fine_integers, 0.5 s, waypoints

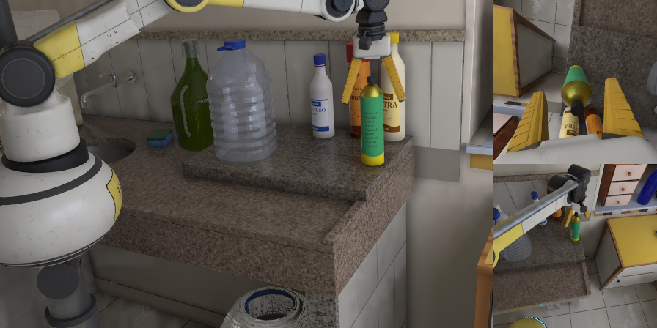R 818 57 207, 0 0 -100, -91 42 0, 111. Camera 215 -1243 647, 18 91 -38, 97 -24 -11
81774,5661,20672,16853,-26497,3,11095

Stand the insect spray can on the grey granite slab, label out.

81756,5627,18886,16848,-26491,-6,11097
